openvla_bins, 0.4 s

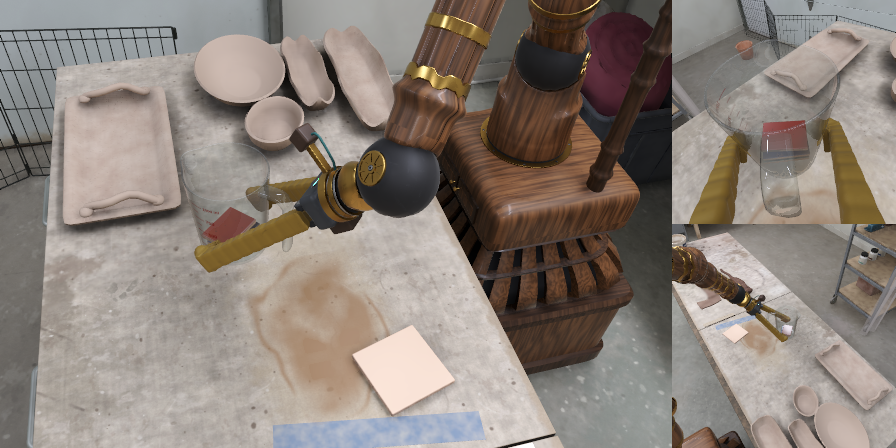R -151 5 959, -70 19 69, 45 -64 62, 115. Camera 837, 3 -68 -73

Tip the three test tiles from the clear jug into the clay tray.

107 113 134 128 142 144 193
